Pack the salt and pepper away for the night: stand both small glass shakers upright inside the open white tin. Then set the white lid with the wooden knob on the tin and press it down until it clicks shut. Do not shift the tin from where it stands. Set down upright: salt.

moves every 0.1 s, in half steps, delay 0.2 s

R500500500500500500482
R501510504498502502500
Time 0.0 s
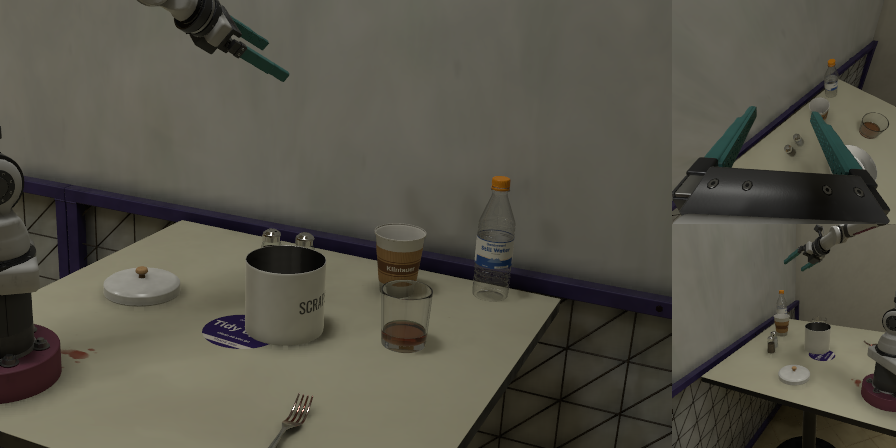C519 R479568642566550557541539418080

R504526509495506507500
R507546515492510512500
R510560521490512514500
R511576526487516517500
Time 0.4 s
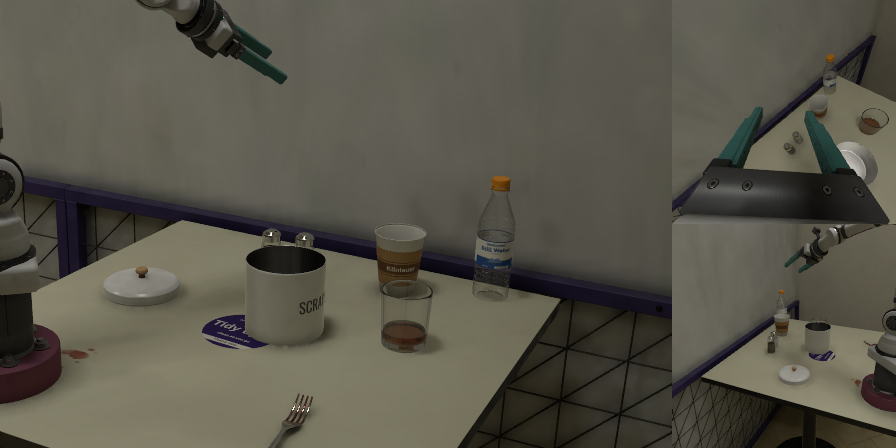C519 R479572644566553554538539416062

R512590530486518521500
R514600532484520523500
R514604534482520524500
R512602534480518524500
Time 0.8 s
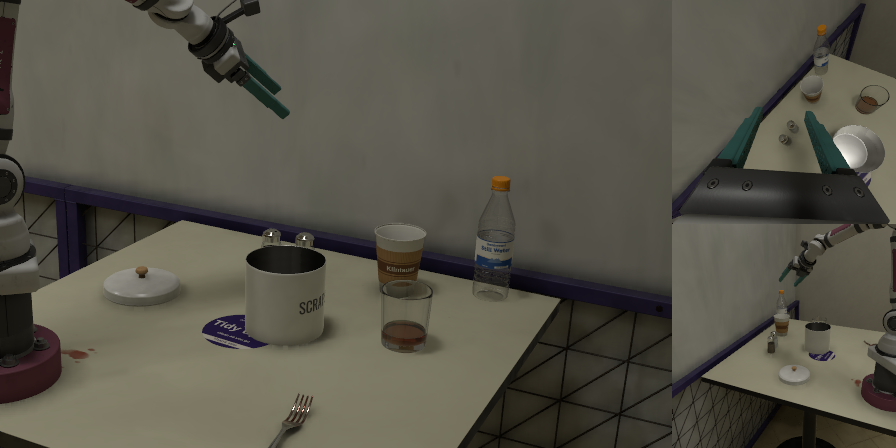C519 R482589649563567540522534409062

R510600533480516524500
R510596531482514524500
R509590529484512521500
R509578525485510517500
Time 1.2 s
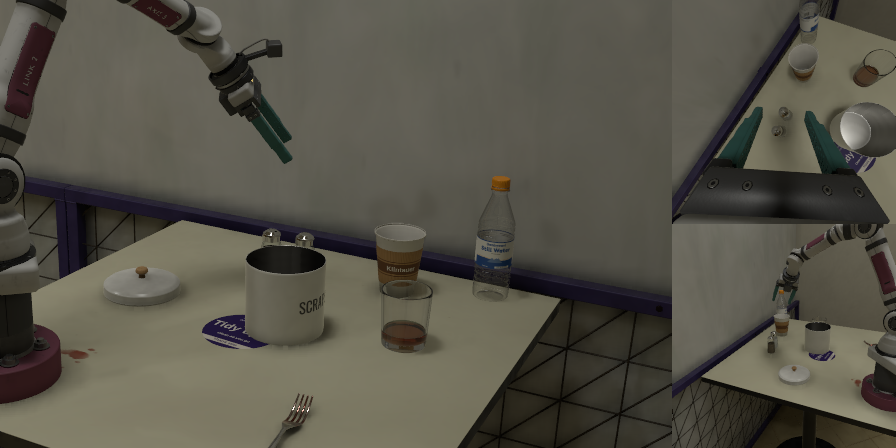C519 R484611657554582521504522403062

R510566523486508515500
R510560519488506514500
R508560519488506514500
R508560519490506512500
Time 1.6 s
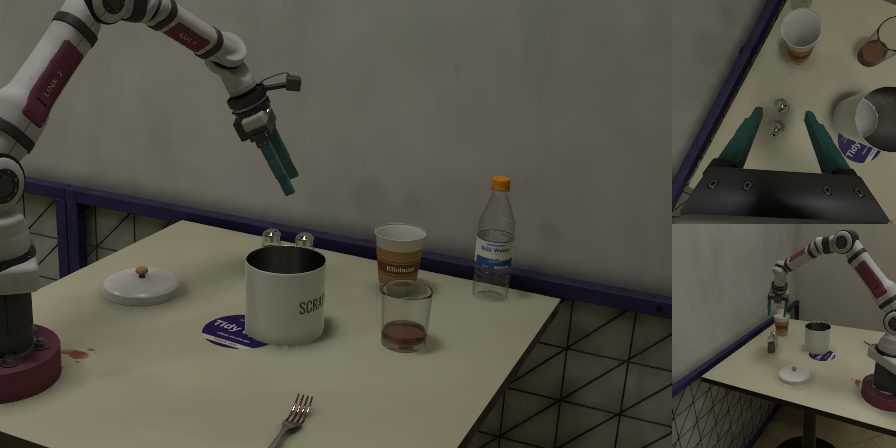C519 R486627662544589507495510401062

R509558517490504512500
R508548513494502509500
R507536507497502505500
R505522503
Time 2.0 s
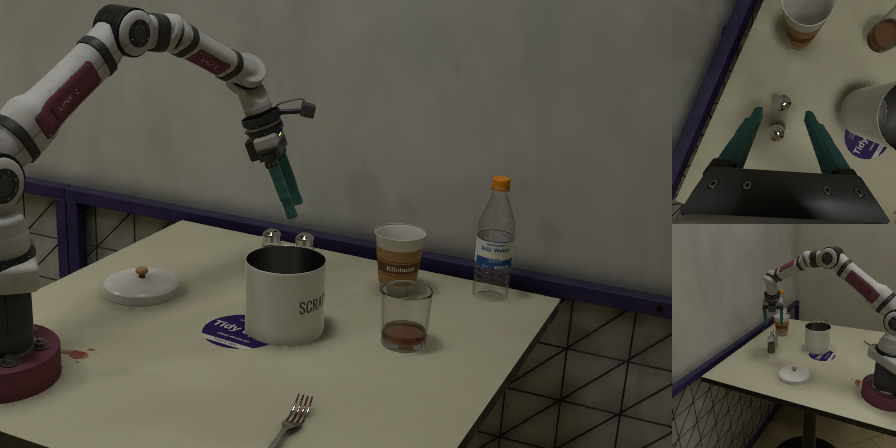C519 R488639665535594498490501400062

R502508502500500500500
R502500500500500500500
hold
R500500500500500500488
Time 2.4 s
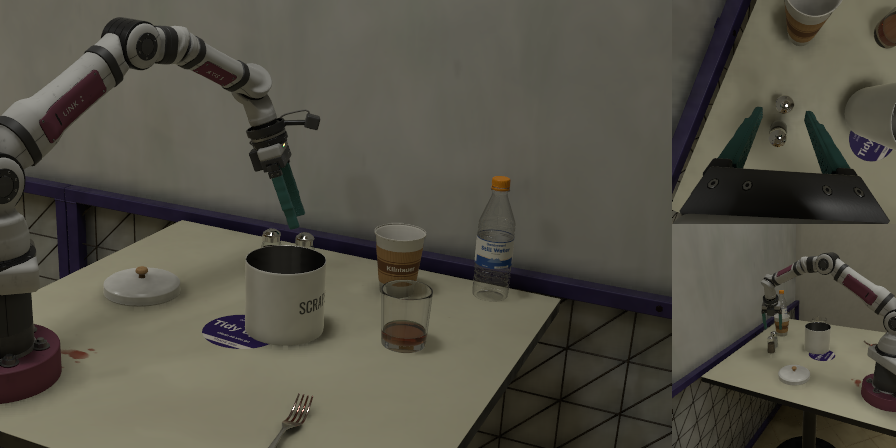C519 R489643666534594497490500401062

R502508500
R508522499
R514534497
R514540499
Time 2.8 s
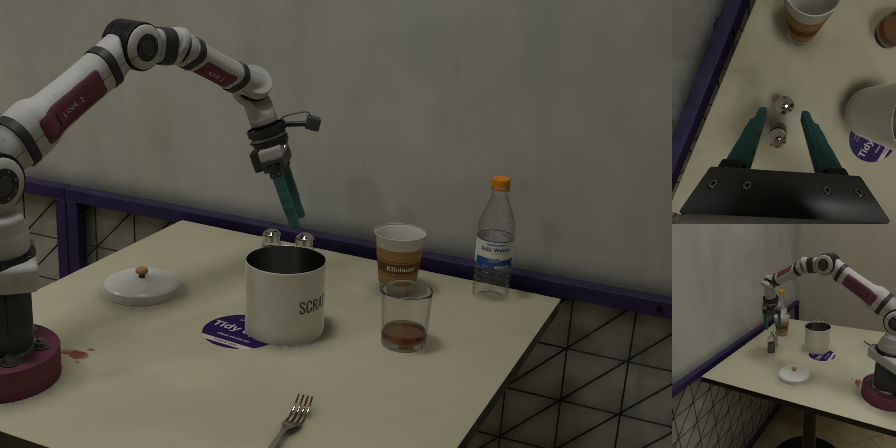C519 R489644666534594496489500401050

R514538497
R512532498
R508520501
hold
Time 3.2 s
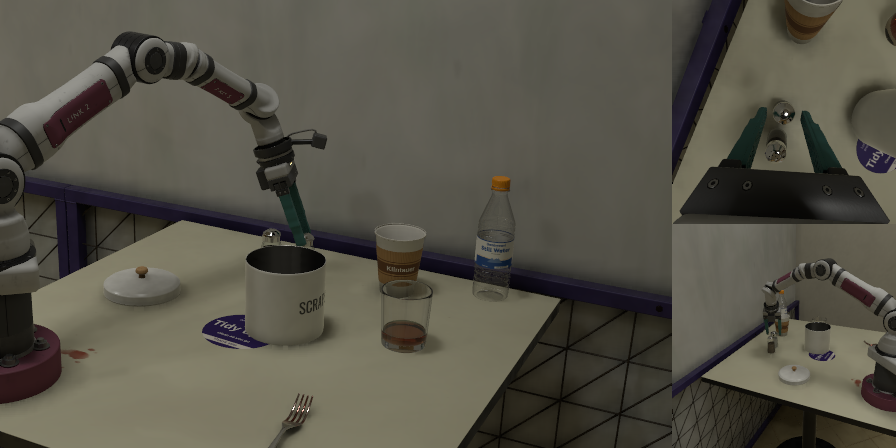C519 R492652665534594496489500401050

R500502500
R500500500500500500460
R500500500500500500460
R500500500500500500460
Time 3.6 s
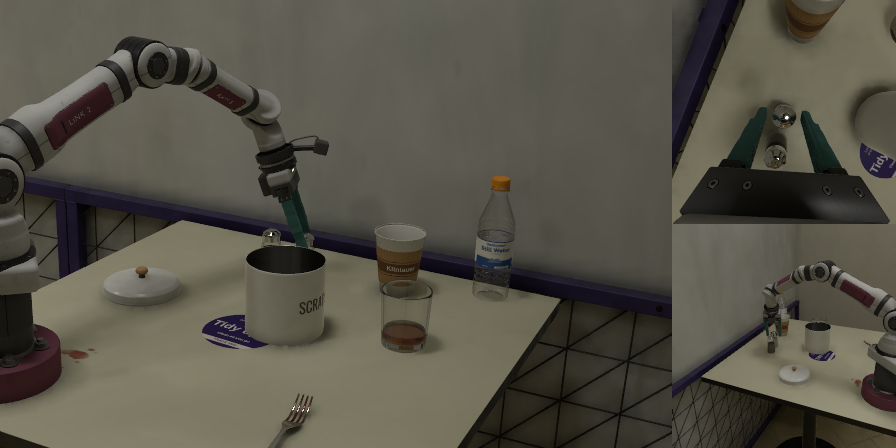C519 R493654665534594496489500401050

R500500500500500500460
R500500500500500500467
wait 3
R500474498
R499448494500504500500
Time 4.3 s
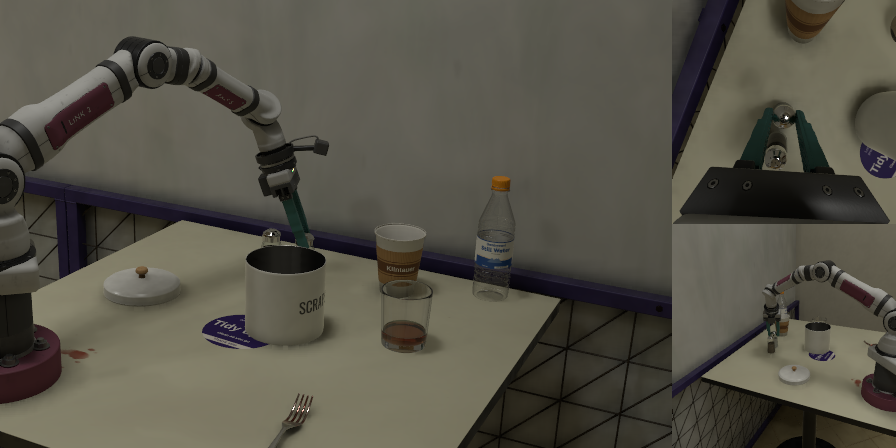C519 R493654665534594496489500401032

R498428478500516500500
R495418460500528500500
R491416443498540500500
R489418429498550500500
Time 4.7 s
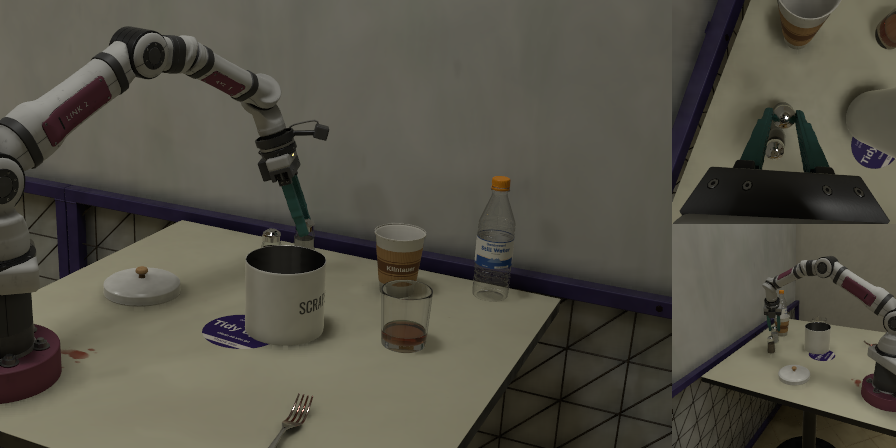C519 R493647664534594496487500401032

R485424419498558500500
R484430413498564500500
R483438408498568500500
R482448404498570500500
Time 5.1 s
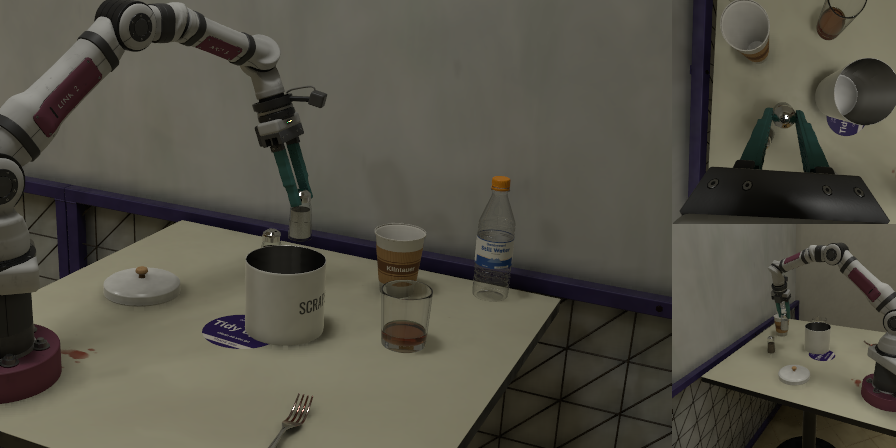C519 R490628649530594485453501412032

R482460402498570502500
R480474402498570502500
R481488406498570500500
R482498412496568501500
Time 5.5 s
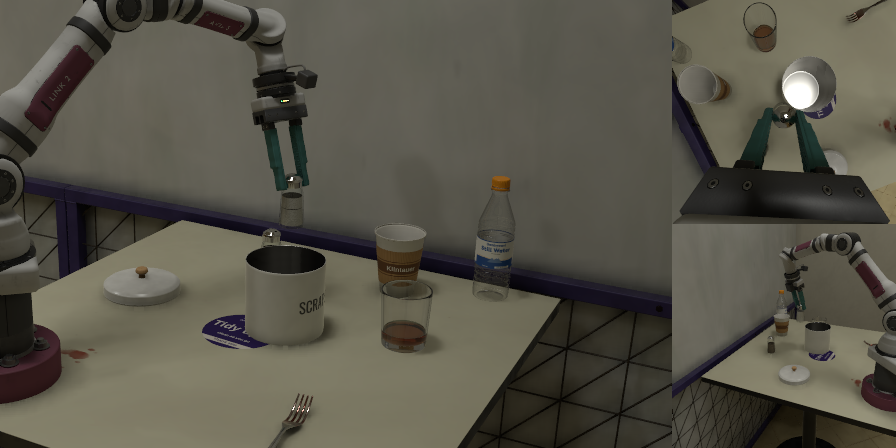C519 R487617630519594473417501445032

R484510426496556501500
R487520443498544500500
R491526465498528500500
R497524482500514500500
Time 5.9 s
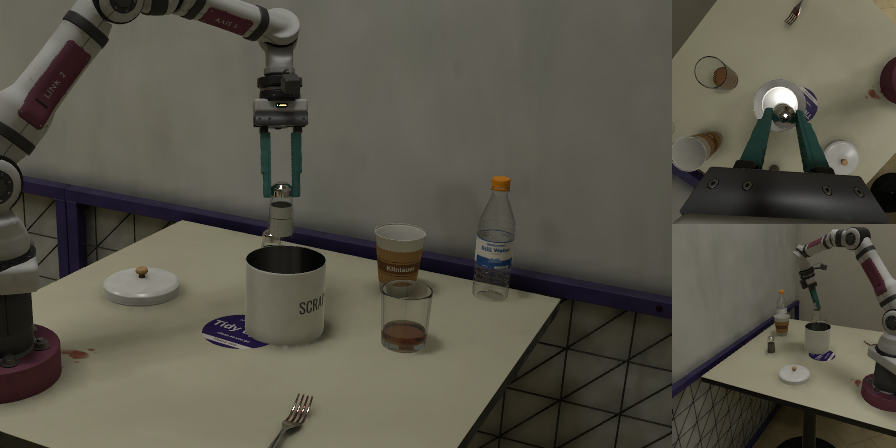C519 R483616612504594466401500488032

R499514492
hold
hold
hold
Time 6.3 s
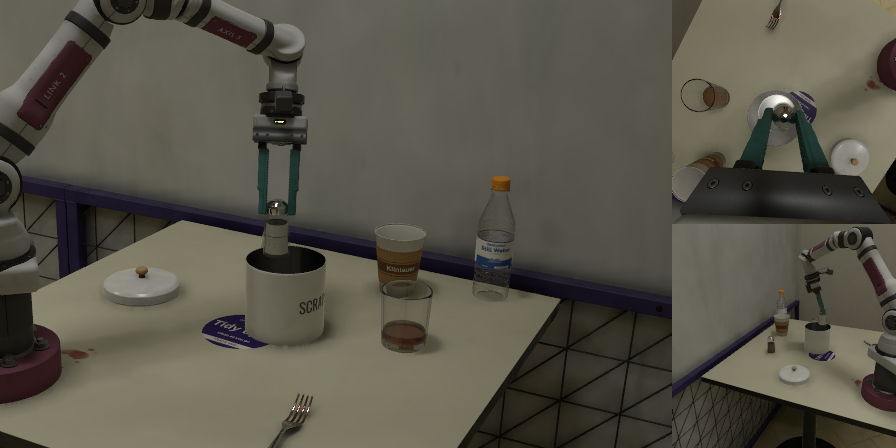C519 R482621606500594466400500501032

R500526500
R502554500
R502574500
R500582500500500500500
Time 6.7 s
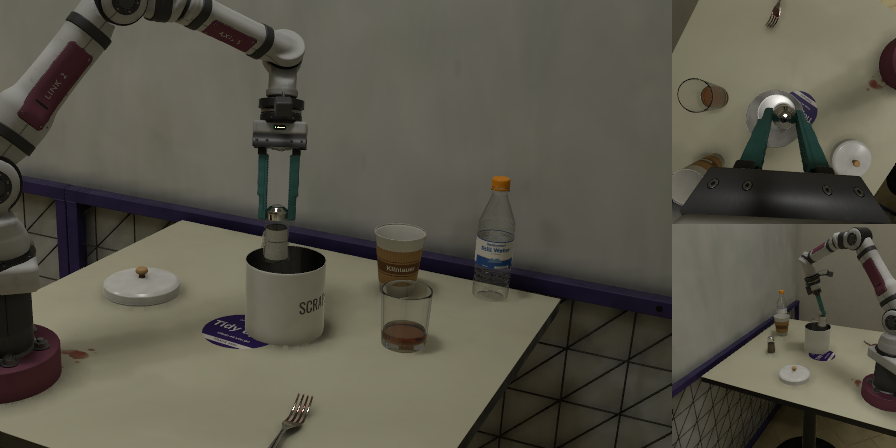C519 R482624606500594466400500501032

R500586500
R500584500
R500568500
R500554500
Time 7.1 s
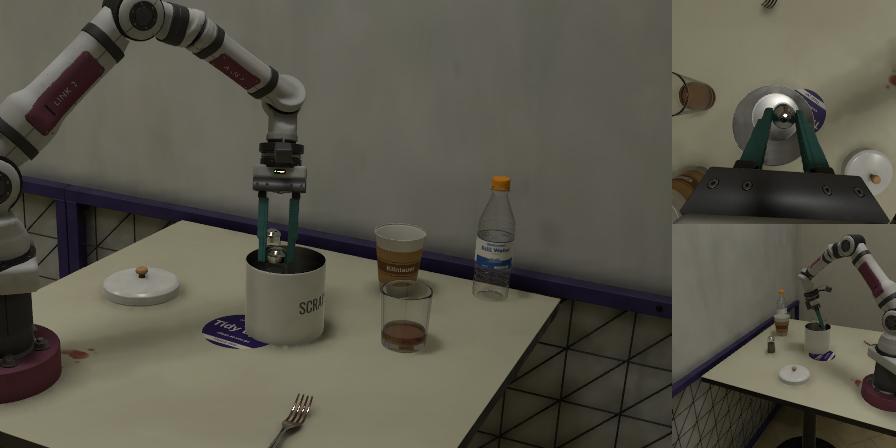C519 R483640606499594465400500501032

R500536502
R500522500500500500510
R500510500500500500508
hold
